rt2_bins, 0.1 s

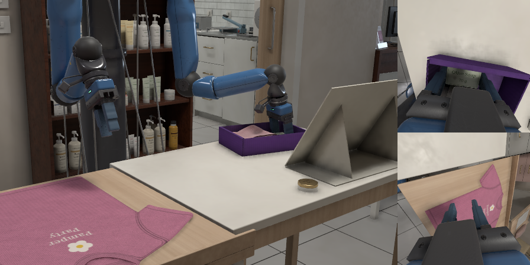R 413 -261 934, 50 -1 -87, 87 -1 50, 38. L 384 437 801, 5 21 -98, 97 -23 0, 75. Base. Camera 1555 -871 1272, -76 60 -26, 62 79 2

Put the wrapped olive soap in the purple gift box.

0 128 128 128 128 128 128 151 128 128 130 128 128 128 12 128 128 128
